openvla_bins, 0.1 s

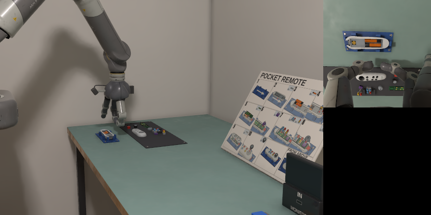R -172 66 1585, -1 98 19, -34 -19 92, 17, tips 0 -21 158, 30 124 157, 0 19 160, -30 125 157. Camera 404, -1 -98 -19

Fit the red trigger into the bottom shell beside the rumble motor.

133 126 144 129 129 128 28 128 128 128 128 128 128 128 128 128 128 128 128
